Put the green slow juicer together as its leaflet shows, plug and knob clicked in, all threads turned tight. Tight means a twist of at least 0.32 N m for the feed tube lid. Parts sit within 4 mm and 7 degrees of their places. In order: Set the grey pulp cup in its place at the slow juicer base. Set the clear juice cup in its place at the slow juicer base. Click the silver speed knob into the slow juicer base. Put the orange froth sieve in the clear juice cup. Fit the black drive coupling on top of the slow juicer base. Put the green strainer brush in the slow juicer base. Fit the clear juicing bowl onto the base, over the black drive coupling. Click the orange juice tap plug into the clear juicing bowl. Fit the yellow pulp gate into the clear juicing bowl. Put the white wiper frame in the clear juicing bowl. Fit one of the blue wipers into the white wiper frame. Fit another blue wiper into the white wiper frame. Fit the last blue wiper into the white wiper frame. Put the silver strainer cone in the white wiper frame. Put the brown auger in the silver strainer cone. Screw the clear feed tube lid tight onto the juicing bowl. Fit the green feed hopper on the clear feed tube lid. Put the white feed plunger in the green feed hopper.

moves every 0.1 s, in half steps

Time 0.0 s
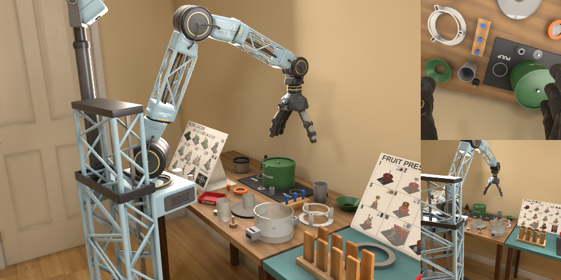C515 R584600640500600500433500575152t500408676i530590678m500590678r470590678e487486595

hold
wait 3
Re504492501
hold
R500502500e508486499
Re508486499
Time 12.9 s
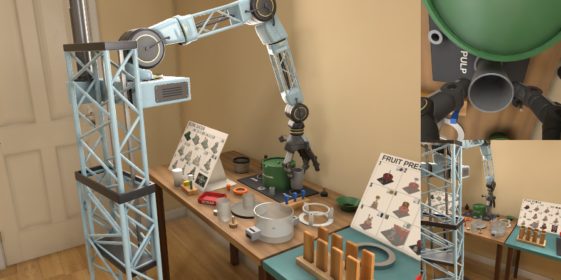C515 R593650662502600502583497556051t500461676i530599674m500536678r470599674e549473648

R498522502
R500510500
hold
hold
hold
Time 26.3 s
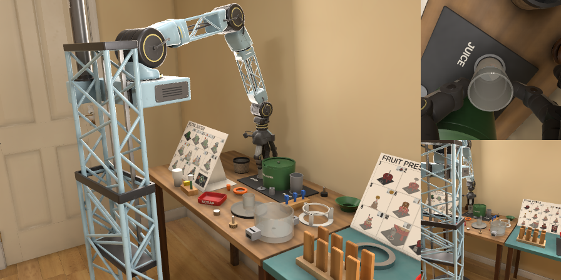C515 R562654716502600503551496586052t500461676i530595677m500536678r470595677e521480686

R500506500
R500504500
R500504500
R500500500
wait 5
Rt500508498m500487497
Rt500501500m500499500
Rt500499500m500501500
hold
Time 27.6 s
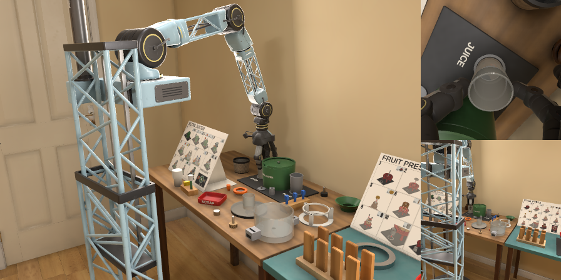C515 R562654716502600503551496586056t500459676i530595677m500538678r470595677e521481686

Rt500499500
Rt500499500m500501500
Rt500495500m500504500
Rt500491500i500515492m500509500r500515492
Rt500492500i500520488m500507500r500522487
Rt500496500i500521487r500522486
Ri500516489m500501500r500515490
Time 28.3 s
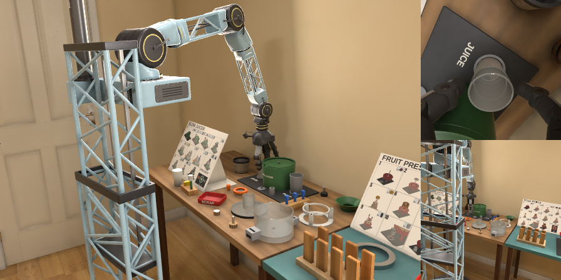C515 R562654716502600503551496586071t500452676i530614665m500545678r470615665e521481686

Ri500512491r500510492
Rr500507494
Ri500504497
hold
hold
R500480500t500503500m500497500r500501499
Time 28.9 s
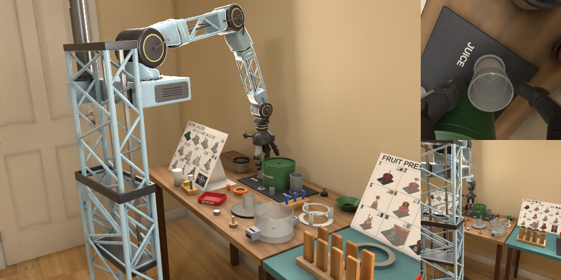C515 R562654716502600503551496586071t500452676i530623658m500545678r470624657e521481686

R500460500t500507500m500493500
R497442495t500510500m500490500
R489442484t500505500m500495500
R479448468498502500500t500505500m500495500
R467456447498504500500t500501500m500498500
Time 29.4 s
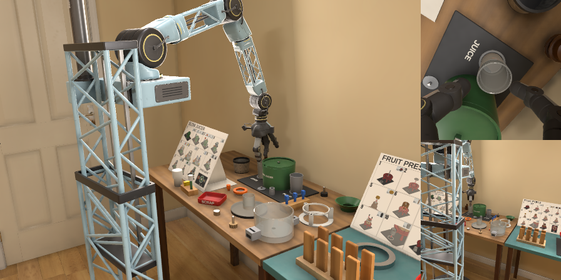C515 R560642714503600503551496586055t500459676i530623658m500538678r470625657e519468683

R453456426496506497500t500506499i500499500m500491498r500497503
R443450410497508495500t500502500i500502498m500498500r500500501
R435448399495510495500t500504499i500502498m500495499r500499501
R432452394495512495500t500501500i500503497m500503501r500501499
R430464392493514495500i500505496
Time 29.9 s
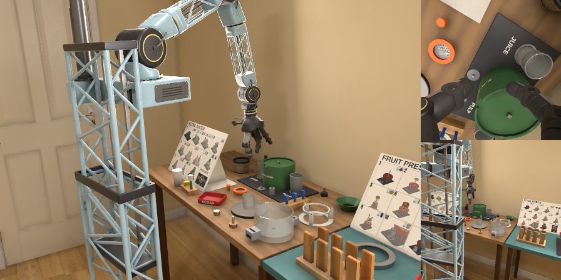C515 R546630692507600501557495582046t500463675i530621660m500532677r470622659e515450677

R431482390493514493500t500500501r500504497
R428510391493514493500
R430532392493514495500r500502498
R432548394493516495500
R434552396493516495500e535560506
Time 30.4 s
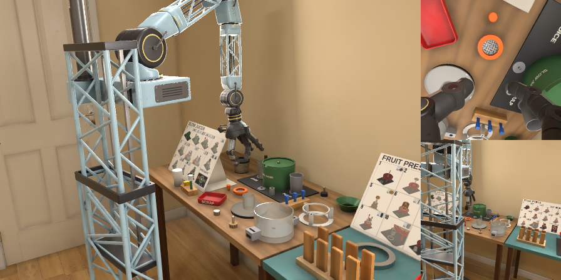C515 R529633665513599495567495574049t500463676i530623658m500535678r470625657e517450675

R432554396491514492500e542572506
R432554396493512495500e547582500
R434554396493512495500e549592499
R434554396495512495500
R435552399495512495500
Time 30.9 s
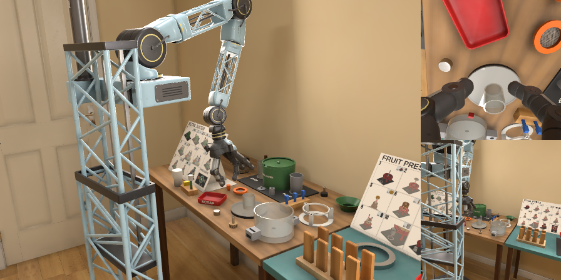C515 R512647639517598488575495566049t500463676i530624658m500535678r470625657e529471675

R436550403494510497500
R446546417496508497500
R457542435
R475536461498502500500
R489532482
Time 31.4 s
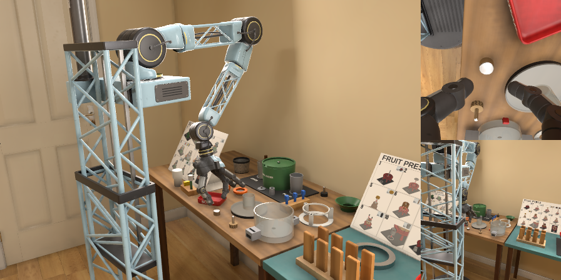C515 R500658620518597484578495562049t500463676i530624658m500535678r470624657e538495671

R496520497
hold
hold
R502500500
hold
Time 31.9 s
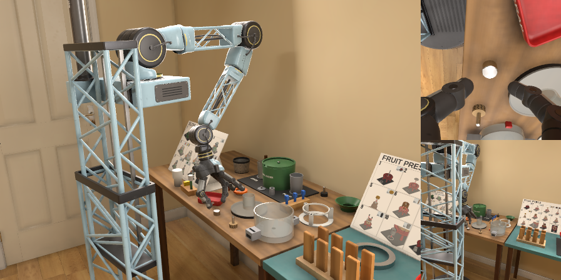C515 R500661619518597484579496562049t500463676i530624658m500535678r470624657e538498672

hold
R498514500500500498500t500502500i500501499m500499500
R498528500t500501500
R498538500t500509498i500499500m500488497r500497502
R502538500t500502500i500502498m500499500r500500499
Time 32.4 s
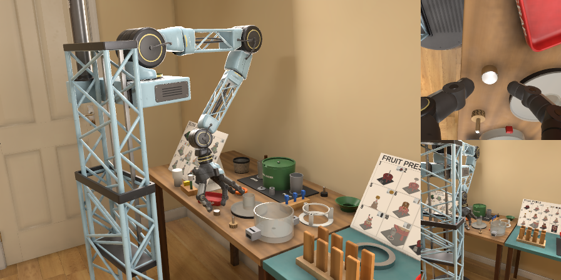C515 R500665619519597484579495562045t500465676i530622659m500533678r470624658e538503672

R500534500t500503499i500502498m500497499r500501500
R500526500t500499501i500503497m500503502
Ri500505496m500501501
hold
Rt500498501
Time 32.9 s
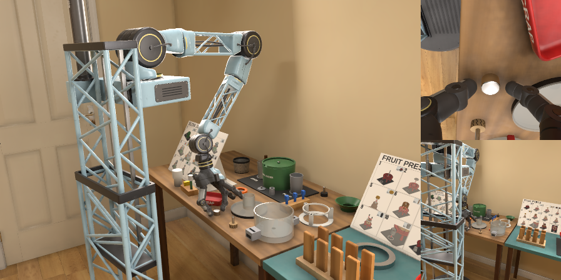C515 R500670619519597483579495562040t500468675i530622660m500531678r470625657e537508672

hold
Rt500497501
Rt500502501i500502498m500497500
R502502500t500504500m500495500
R502500500
Rt500505500i500502498m500495500
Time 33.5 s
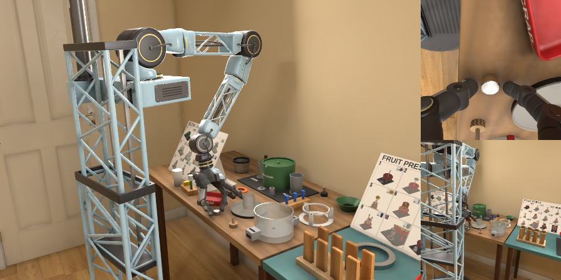C515 R500670619519597483579495562034t500470676i530623659m500527678r470624657e537508672

Rt500505500m500495500
Rm500495500
Rt500505500m500495500
Rt500505500m500495500
Rt500501500m500499500
Rt500512496i500501499m500481493r500497503
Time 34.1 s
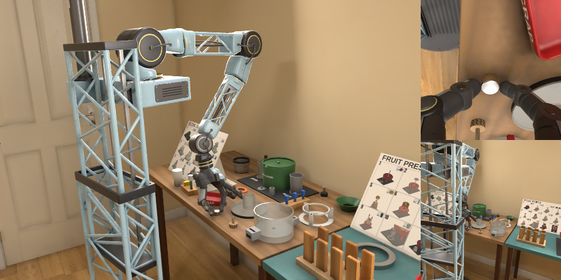C515 R500670619519597484579495562025t500474676i530622659m500522679r470624657e537508672

R500490500t500524490i500497502m500464482r500493506e507490493
R500466500t500533484i500493505m500453471r500493506
R508440510500498500500i500492506m500455472r500492506
R526422527500490500500t500533484i500495504m500454472r500492506
R549424554500476500500i500498501r500492506
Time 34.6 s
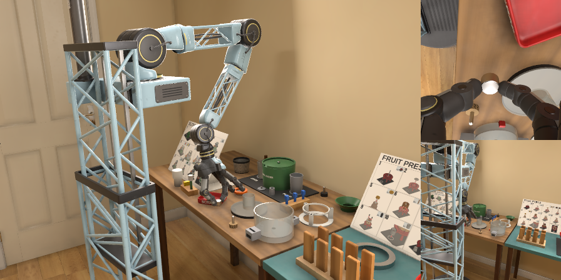C515 R503658623520597485576495565020t500476675i530609670m500520677r470614666e537496673

R573438576500460500500i500499500r500492505
R591458594500446500500r500492505
R596470599500436498500i500495503r500492505
R594480598498430498500i500493504r500492505
R593486594498428498500i500493504r500492504
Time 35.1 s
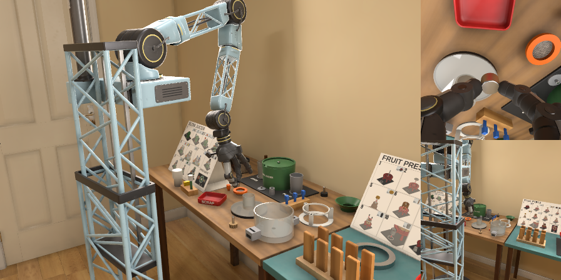C515 R525649646525597496534495594020t500476675i530603672m500520677r470602673e523473682

R593494594500430498500
R594500596500430500500i500496502e502480490
R596508597500434500500i500496502r500496502e513492486
R598514599500440498500e522502482
R582530584502456498500e527524485
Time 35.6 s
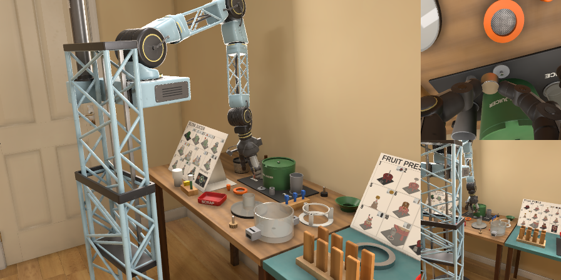C515 R549650671524597509478496597020t500476675i530598675m500520677r470595676e522469681

R556550559502474500500
R529560530502488500500
R508554512
R500536502
hold
